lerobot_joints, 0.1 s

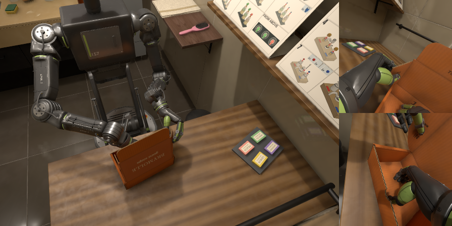R joints 61 16 -71 75 61 -56 0, 547 29 837, -1 -2 -100, 58 81 -2, 54, tips 15 11 124, 21 80 125, 4 80 124, -13 83 122, -27 85 110. L joints 13 9 -22 115 -32 -59 106, 575 155 970, 83 -39 -40, -49 -85 -18, 0, tips 15 -40 124, 21 -54 126, 3 -51 125, -12 -50 121, -28 -49 110. Torso joints 418. Base. Camera 963 -26 1734, -55 23 -81, 35 93 3
{"right_j1.pos": 61.3, "right_j2.pos": 16.0, "right_j3.pos": -71.2, "right_j4.pos": 75.4, "right_j5.pos": 60.8, "right_j6.pos": -56.2, "right_j7.pos": -0.4, "right_grip.pos": 56, "right_thumb_x.pos": 15.2, "right_thumb_y.pos": 11.1, "right_thumb_z.pos": 124.3, "right_index_x.pos": 21.0, "right_index_y.pos": 79.8, "right_index_z.pos": 124.5, "right_middle_x.pos": 4.2, "right_middle_y.pos": 80.3, "right_middle_z.pos": 124.5, "right_ring_x.pos": -12.5, "right_ring_y.pos": 82.6, "right_ring_z.pos": 121.6, "right_little_x.pos": -27.2, "right_little_y.pos": 84.7, "right_little_z.pos": 109.6, "left_j1.pos": 12.9, "left_j2.pos": 9.3, "left_j3.pos": -21.5, "left_j4.pos": 114.6, "left_j5.pos": -31.7, "left_j6.pos": -58.8, "left_j7.pos": 106.0, "left_grip.pos": 0, "left_thumb_x.pos": 14.7, "left_thumb_y.pos": -39.6, "left_thumb_z.pos": 124.4, "left_index_x.pos": 21.5, "left_index_y.pos": -53.5, "left_index_z.pos": 125.6, "left_middle_x.pos": 3.4, "left_middle_y.pos": -51.1, "left_middle_z.pos": 125.4, "left_ring_x.pos": -12.2, "left_ring_y.pos": -50.4, "left_ring_z.pos": 120.9, "left_little_x.pos": -27.6, "left_little_y.pos": -49.5, "left_little_z.pos": 109.6, "t1.pos": 418.4, "forward.pos": 0.0, "left.pos": 0.0, "turn_left.pos": 0.0}

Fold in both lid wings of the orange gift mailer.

{"right_j1.pos": 60.8, "right_j2.pos": 15.4, "right_j3.pos": -71.9, "right_j4.pos": 73.9, "right_j5.pos": 60.8, "right_j6.pos": -56.5, "right_j7.pos": -0.8, "right_grip.pos": 60, "right_thumb_x.pos": 15.2, "right_thumb_y.pos": 10.7, "right_thumb_z.pos": 124.3, "right_index_x.pos": 21.0, "right_index_y.pos": 83.8, "right_index_z.pos": 125.5, "right_middle_x.pos": 4.2, "right_middle_y.pos": 83.3, "right_middle_z.pos": 125.5, "right_ring_x.pos": -12.6, "right_ring_y.pos": 82.4, "right_ring_z.pos": 121.5, "right_little_x.pos": -27.4, "right_little_y.pos": 85.3, "right_little_z.pos": 109.6, "left_j1.pos": 13.1, "left_j2.pos": 9.3, "left_j3.pos": -21.5, "left_j4.pos": 114.5, "left_j5.pos": -31.5, "left_j6.pos": -58.7, "left_j7.pos": 106.0, "left_grip.pos": 0, "left_thumb_x.pos": 13.5, "left_thumb_y.pos": -57.5, "left_thumb_z.pos": 117.5, "left_index_x.pos": 20.4, "left_index_y.pos": -45.7, "left_index_z.pos": 122.5, "left_middle_x.pos": 4.4, "left_middle_y.pos": -43.0, "left_middle_z.pos": 120.9, "left_ring_x.pos": -12.1, "left_ring_y.pos": -49.9, "left_ring_z.pos": 120.7, "left_little_x.pos": -27.6, "left_little_y.pos": -49.4, "left_little_z.pos": 109.5, "t1.pos": 418.0, "forward.pos": 0.1, "left.pos": 0.0, "turn_left.pos": 0.0}
